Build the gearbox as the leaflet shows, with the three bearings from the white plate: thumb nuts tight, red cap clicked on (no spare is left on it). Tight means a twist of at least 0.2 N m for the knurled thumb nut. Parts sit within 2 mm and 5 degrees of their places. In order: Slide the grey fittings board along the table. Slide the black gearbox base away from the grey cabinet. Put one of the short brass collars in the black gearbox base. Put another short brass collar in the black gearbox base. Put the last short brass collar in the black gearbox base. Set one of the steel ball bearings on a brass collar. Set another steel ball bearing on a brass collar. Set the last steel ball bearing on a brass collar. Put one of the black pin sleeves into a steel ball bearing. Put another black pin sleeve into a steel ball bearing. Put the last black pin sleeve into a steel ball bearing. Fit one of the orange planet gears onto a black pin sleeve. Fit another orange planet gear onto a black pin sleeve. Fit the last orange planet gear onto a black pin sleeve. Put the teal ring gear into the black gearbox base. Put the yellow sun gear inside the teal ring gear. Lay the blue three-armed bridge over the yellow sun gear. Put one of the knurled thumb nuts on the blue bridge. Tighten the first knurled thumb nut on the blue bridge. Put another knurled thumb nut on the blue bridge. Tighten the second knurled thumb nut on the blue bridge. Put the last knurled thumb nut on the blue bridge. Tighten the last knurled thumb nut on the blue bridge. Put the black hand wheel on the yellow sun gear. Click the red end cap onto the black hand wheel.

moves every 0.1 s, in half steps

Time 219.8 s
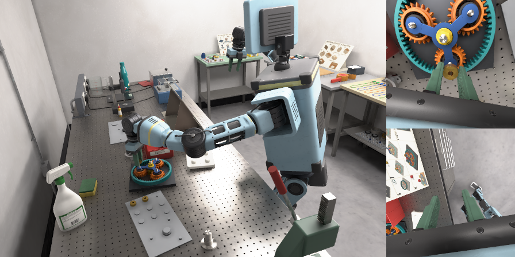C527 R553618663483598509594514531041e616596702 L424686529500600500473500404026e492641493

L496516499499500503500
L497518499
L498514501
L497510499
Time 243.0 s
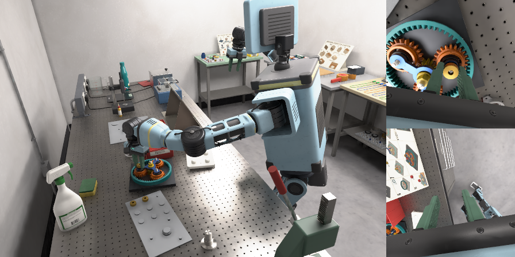C527 R553618663483598509594514531041e616596702 L425692529500600500417500556026e492638492

L499498498500608500500
L499498498500608500500
L499498498500608500500
L499498498500608500500
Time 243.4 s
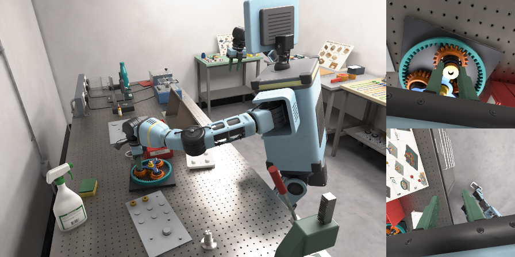C527 R553618663483598509594514531041e616596702 L425692529501600500485500599026e492637492

L497498499500600500500
L498498501500562500500
L498498501500522500500
hold
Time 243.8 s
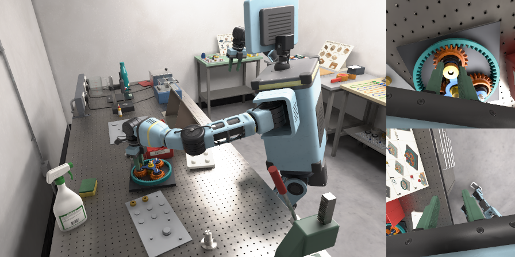C527 R553618663483598509594514531041e616596702 L425692529501600500533500595026e492636492

hold
L498498501501494502510
L498498501501482502507
L500498500500446500500
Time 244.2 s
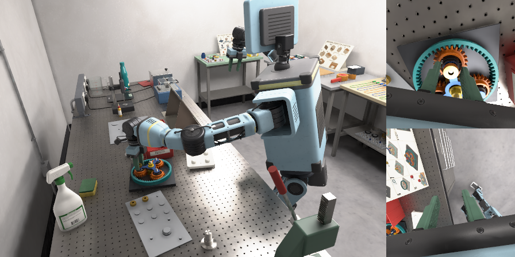C527 R553618663483598509594514531041e616596702 L424691529500600500527500596033e492636492

L501502502499410498500
L501500502500394500500e501512504
L500500500500392500500
L499500498500392500500
